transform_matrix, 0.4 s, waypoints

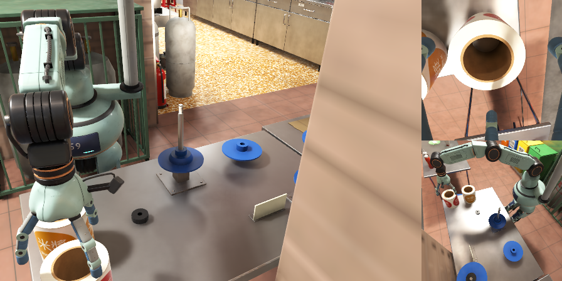R 688 33 177, 7 1 -100, 88 -47 6, 140, tips 0 -78 147, 68 39 147, -68 39 147. Camera 1162 130 659, -82 27 -51, 29 96 4
matrix: 0.464 0.883 0.074 0.688 0.885 -0.466 0.005 0.033 0.039 0.063 -0.997 0.177; gripper: 0.140; thumb: 0.000 -0.078 0.147; index: 0.068 0.039 0.147; middle: -0.068 0.039 0.147

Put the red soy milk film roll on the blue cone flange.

matrix: 0.472 0.879 0.074 0.686 0.881 -0.473 0.004 0.032 0.039 0.063 -0.997 0.113; gripper: 0.131; thumb: 0.000 -0.072 0.147; index: 0.064 0.037 0.147; middle: -0.064 0.037 0.147
